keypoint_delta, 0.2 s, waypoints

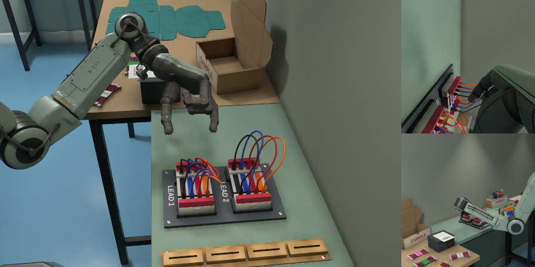R -17 519 657, 7 51 -86, 100 0 8, 51, tips 19 8 149, 20 104 150, 8 52 89, -13 49 80. Base. Camera 633, 0 64 77, 100 -1 0

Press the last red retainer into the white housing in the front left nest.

R499466514495500500504500500t501500500i500500501m500500500r500500500 B500500500
